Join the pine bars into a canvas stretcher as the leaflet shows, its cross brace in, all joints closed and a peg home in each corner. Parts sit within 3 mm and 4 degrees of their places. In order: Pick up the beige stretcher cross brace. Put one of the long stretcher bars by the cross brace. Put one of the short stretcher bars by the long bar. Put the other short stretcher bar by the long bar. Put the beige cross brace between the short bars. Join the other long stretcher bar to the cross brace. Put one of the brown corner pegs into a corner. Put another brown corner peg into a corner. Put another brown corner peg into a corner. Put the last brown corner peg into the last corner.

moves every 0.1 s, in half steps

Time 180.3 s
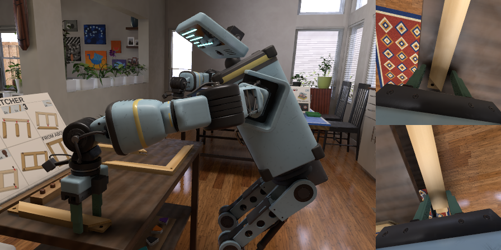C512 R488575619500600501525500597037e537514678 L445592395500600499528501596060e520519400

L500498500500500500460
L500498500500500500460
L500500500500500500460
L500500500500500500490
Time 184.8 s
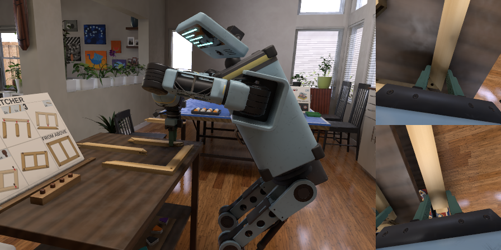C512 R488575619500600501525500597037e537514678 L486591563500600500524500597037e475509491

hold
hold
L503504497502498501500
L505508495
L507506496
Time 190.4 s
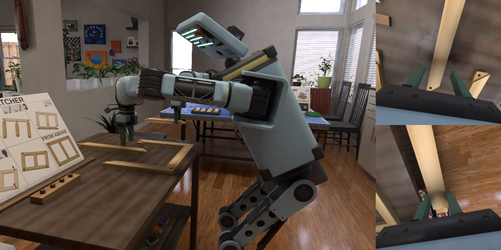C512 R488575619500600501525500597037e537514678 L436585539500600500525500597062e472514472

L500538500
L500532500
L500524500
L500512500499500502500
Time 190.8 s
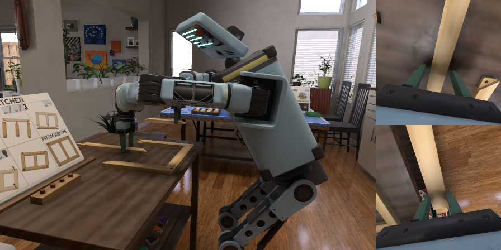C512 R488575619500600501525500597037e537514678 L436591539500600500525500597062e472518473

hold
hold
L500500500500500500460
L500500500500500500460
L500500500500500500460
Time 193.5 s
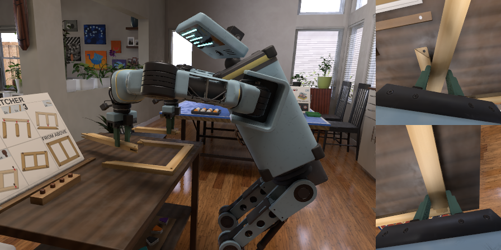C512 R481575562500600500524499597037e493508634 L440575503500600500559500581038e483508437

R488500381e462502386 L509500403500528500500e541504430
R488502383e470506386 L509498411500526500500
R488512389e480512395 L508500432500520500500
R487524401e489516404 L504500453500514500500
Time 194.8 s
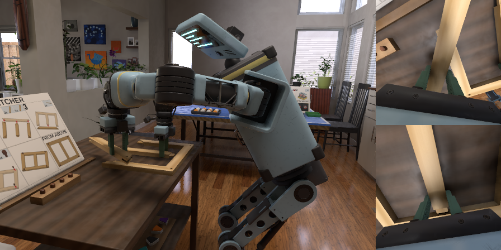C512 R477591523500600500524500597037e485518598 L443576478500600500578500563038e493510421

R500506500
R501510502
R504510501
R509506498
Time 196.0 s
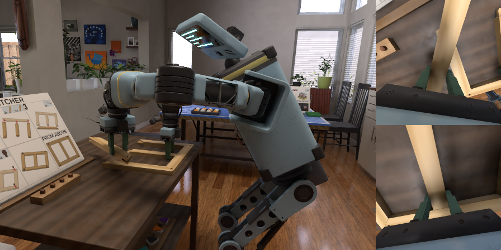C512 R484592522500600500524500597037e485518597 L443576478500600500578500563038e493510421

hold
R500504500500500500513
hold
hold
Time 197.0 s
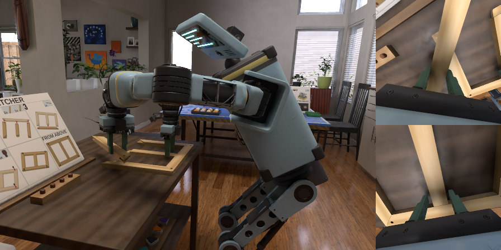C512 R484587522500600500524500597050e485516597 L441576482501600500583499555038e490510425

R507420519500492500500 L458498586499556502500
R516422540500482500500 L452498601499564502500e446502593
R527430563500472500500 L451500607501568502500e450502601
R531440577500468500500 L451510605502566501500e458512603
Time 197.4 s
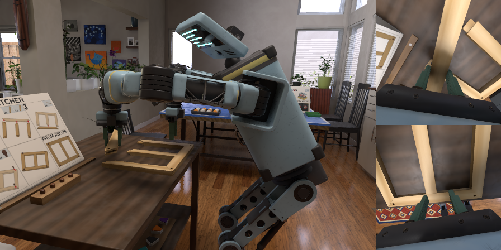C512 R487570530499600499511501599050e487506607 L430576503501600500599500511038e479511444

R536446582502464499500 L456524594499560502500e464520602
R537448585502462499500 L468546564499542502500
R535448584502462499500 L481560534501522502500
R535448584502462499500e535476584 L493562512502508501500
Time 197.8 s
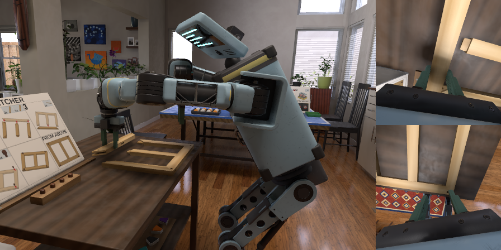C512 R495558549500600500483500598050e492501626 L423585518500600499598500478038e473517461

R535448584501462498500 L498546501
R537448586500462500500 L501524498
R535448584502464501500
R534450582502464499500e553492574
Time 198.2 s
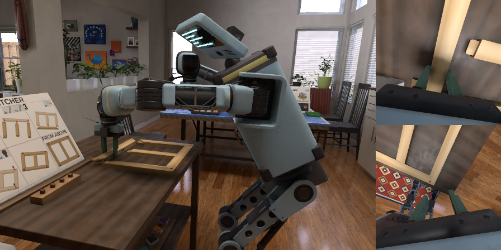C512 R503547568499600499456500590050e502498644 L423591518500600500597500477038e473521462

R533454577502466499500e554494568
R525464561502474499500e544498553
R516476540501482498500
R509488521501490498500 L500502500
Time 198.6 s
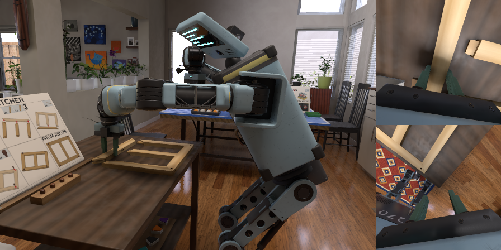C512 R508538581500600499438500579050e512497657 L423591518500600500597500477038e473521462

hold
hold
hold
L499502498
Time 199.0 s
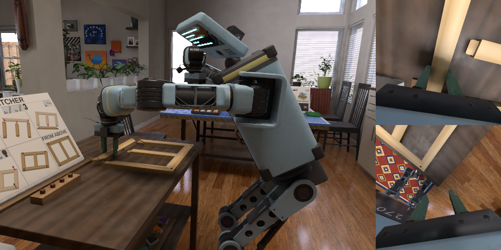C512 R509538582500600500437500578050e512498657 L423591518500600500597500477038e473521462

L496504493
L496506491
L502504494
L514502495
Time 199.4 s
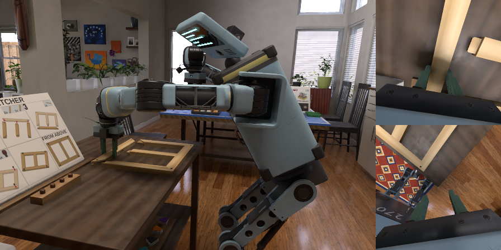C512 R509538582500600500437500578050e512498657 L423592517500600501597500478038e473521461

L524502494498502501500
L529502491
L534502490
L533502492
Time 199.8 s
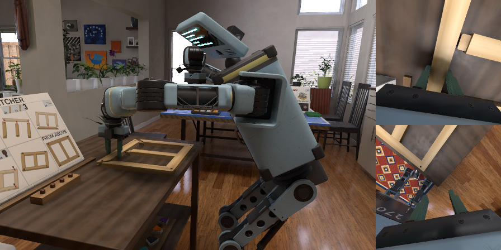C512 R509538582500600500437500578050e512498657 L429592516500600501597501477038e474520455

L526504495
L518504496
L511504499
L506502500
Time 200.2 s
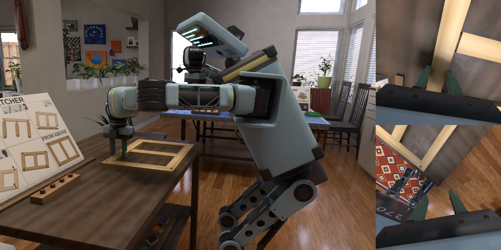C512 R509538582500600500437500578050e512498657 L433592515500600500597501477038e475520452

L506502500
hold
hold
hold
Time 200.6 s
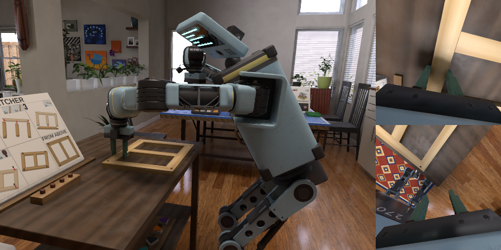C512 R509538582500600500437500578050e512498657 L434592515500600500597500477038e475520452

L500504500500500500512
hold
hold
hold
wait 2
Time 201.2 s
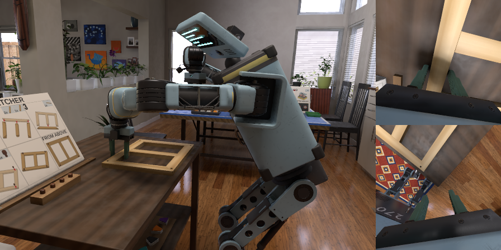C512 R509538582500600500437500578050e512498657 L434593515500600500597500477050e475520452

L500482500
L501460498
L498438493
L494428484500500500497
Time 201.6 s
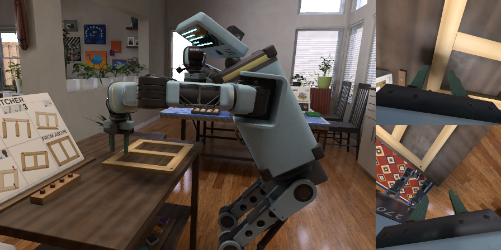C512 R509538582500600500437500578050e512498657 L433585514500600500597500477050e476517451

L484442458
L474462433498502499497e516478463
L467482415e517488459
L464494410501500498497e517500459
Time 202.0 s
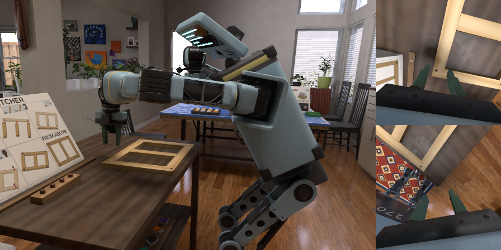C512 R509538582500600500437500578050e512498657 L428575501500600500597500476043e479512443

L465500408e517506461
R500500500 L463500407500500500497e515504467
L463500407
L464498410498500501497
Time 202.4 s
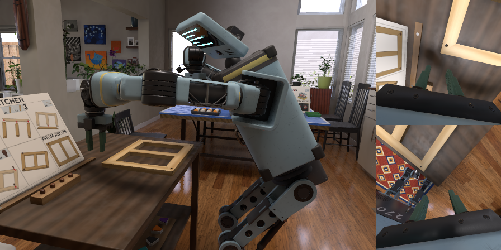C512 R509538582500600500437500578050e512498657 L420575480500600500597500476037e483513436

L465500408
L464500410500500500497
L467504415e504504493
L471510424
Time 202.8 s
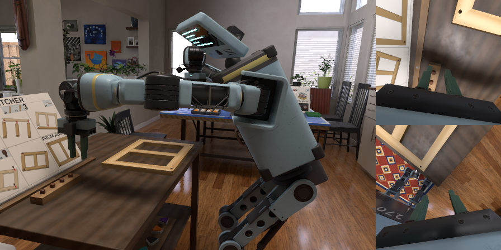C512 R509538582500600500437500578050e512498657 L413576460500600500597500476031e484515433

L480520451
L491528479
L497520495
hold
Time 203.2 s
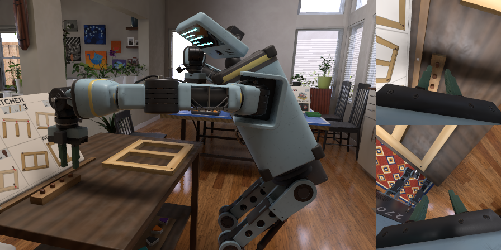C512 R509538582500600500437500578050e512498657 L410580453500600500597500476031e484518433

hold
hold
L498516501500502500500
L496532501
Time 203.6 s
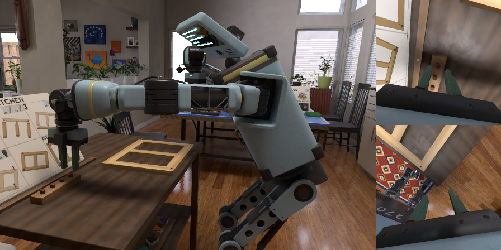C512 R509538582500600500437500578050e512498657 L410583454500600500597500475031e484519433

L498536501
L498528499
L500518500
hold
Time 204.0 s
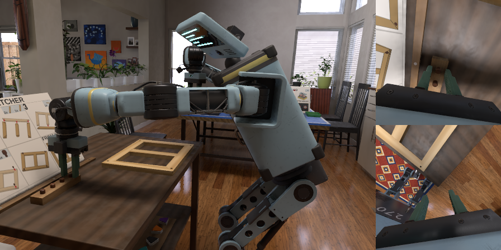C512 R509538582500600500437500578050e512498657 L409588454500600500597500475031e483522434

hold
hold
L501500498500500500469
hold
L500500500
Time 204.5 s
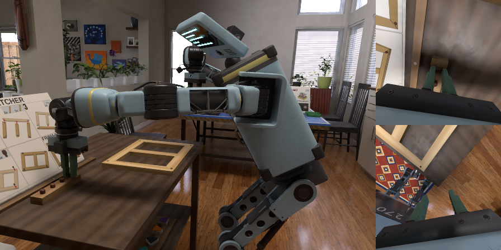C512 R509538582500600500437500578050e512498657 L409588453500600500597500475013e483522434

hold
hold
hold
L500482500
L501462502
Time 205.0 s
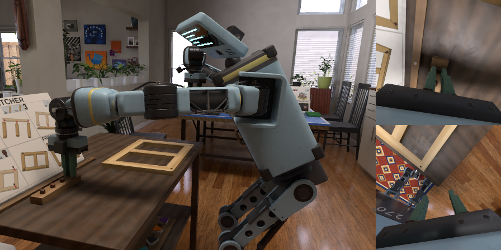C512 R509538582500600500437500578050e512498657 L409586454500600500597500475013e483521434

L506446516500506500500e505466497
L516444533500512500500
L526462559500520500500
L533488579500528500500
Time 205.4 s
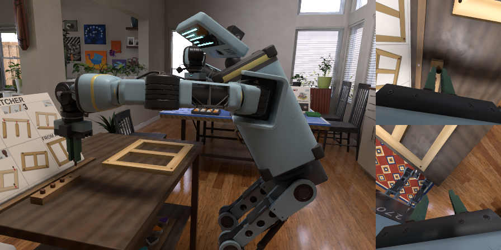C512 R509538582500600500437500578050e512498657 L413576461500600500594500467013e484515433

L536498588500532500500
L536498590501532498500
L538500589501532498500e488490522
L537502586500530500500
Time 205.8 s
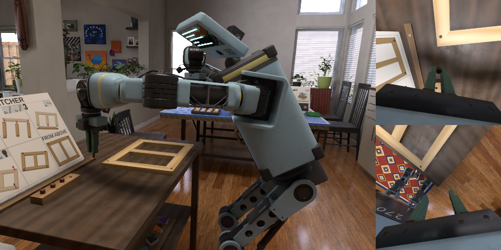C512 R509538582500600500437500578050e512498657 L421576481500600500583500445013e483514435

L535510580500528500500
L529520570501524498500
L517530544500516500500
L506532516
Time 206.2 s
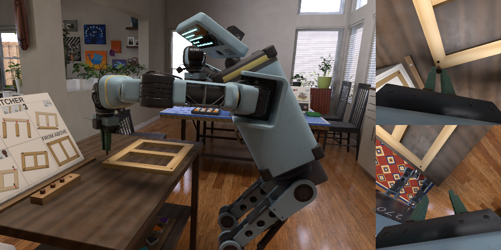C512 R509538582500600500437500578050e512498657 L427579495500600499572500431013e480516440

L502522501
hold
hold
hold
L498500499
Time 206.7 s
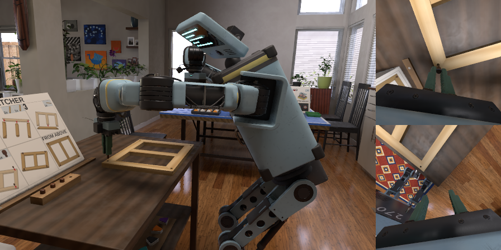C512 R509538582500600500437500578050e512498657 L427582495500600500572500431013e480517440

L498504499
L499508502
L499510502
L500510500
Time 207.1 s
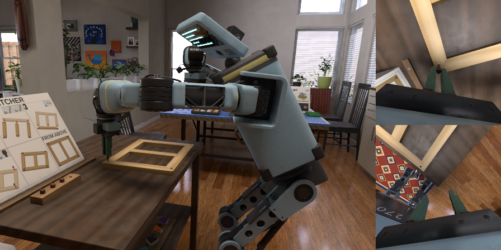C512 R509538582500600500437500578050e512498657 L427584496500600500572500431013e480518441

L501512498
L501512498
L500512500e499498502
L499510502
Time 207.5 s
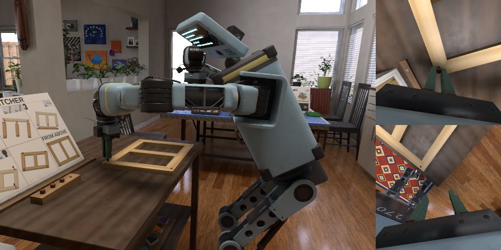C512 R509538582500600500437500578050e512498657 L427586495500600500572500431013e480518441

L498508501
L501512498
L501510498
L500508500
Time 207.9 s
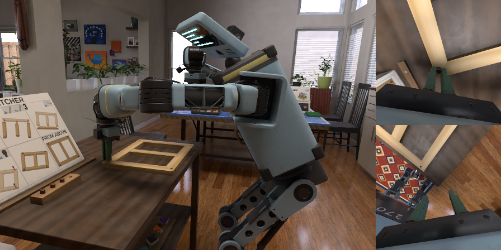C512 R509538582500600500437500578050e512498657 L427588495500600500572500431013e479519441

hold
hold
L500500500
L500498500500500500513
hold
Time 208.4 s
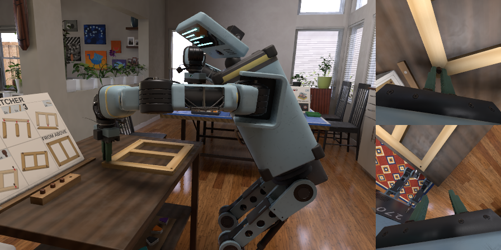C512 R509538582500600500437500578050e512498657 L427589495500600500572500431013e479519441

hold
hold
hold
hold
L500482500
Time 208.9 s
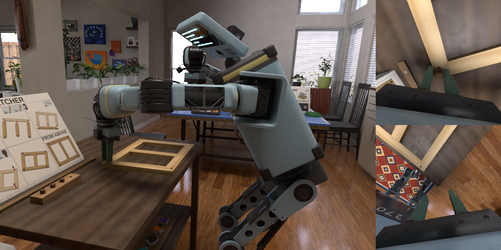C512 R509538582500600500437500578050e512498657 L427588495500600499572500431026e479519441

L501462498
L497446489
L490440475
L479458447e512482478
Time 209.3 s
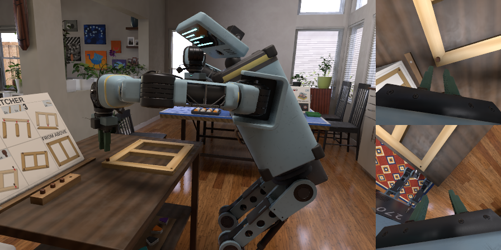C512 R509538582500600500437500578050e512498657 L425576491499600500572500431026e481515439

L471486422501500498503e513492475
L466498412e515500473
L466500412
L468502411
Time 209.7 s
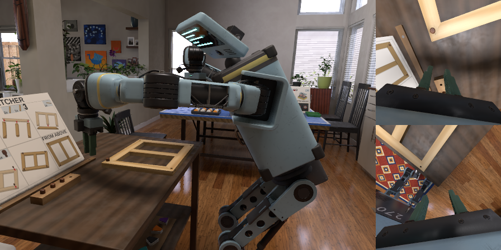C512 R509538582500600500437500578050e512498657 L418576472500600500572500431029e484515434

L468502411500500500500
L466500410
L466500412500500500503e500504500
L468504417e498500506
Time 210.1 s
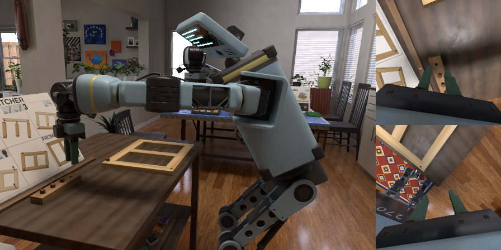C512 R509538582500600500437500578050e512498657 L410576452501600501572500431032e485516432

L472510428
L481522454
L493530481
L497520495
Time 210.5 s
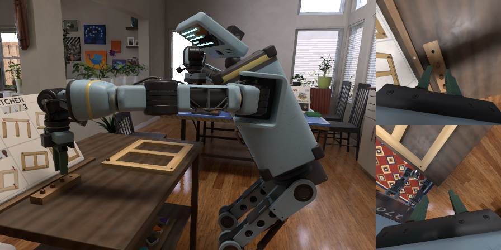C512 R509538582500600500437500578050e512498657 L407581444501600500572500431032e483519434

hold
hold
hold
L499514502
L497528503
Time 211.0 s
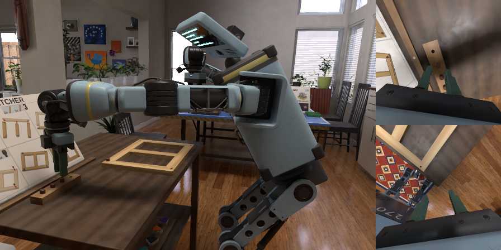C512 R509538582500600500437500578050e512497657 L407582444500600500572500431032e483520434

L497532503
L499528504
L499516502
hold
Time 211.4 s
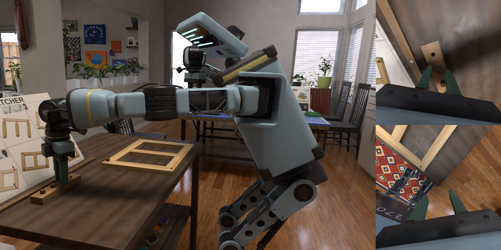C512 R509538582500600500437500578050e512498657 L407588444500600500572500431032e483523435

hold
hold
L500500500499500502468
hold
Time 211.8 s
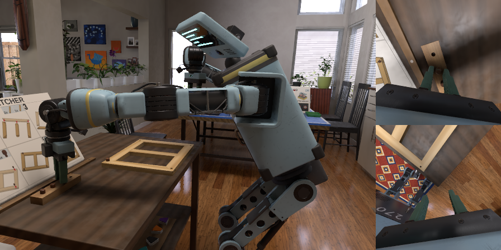C512 R509538582500600500437500578050e512498657 L407588444499600500572500431016e483523434

hold
hold
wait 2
L500480500
L503458505
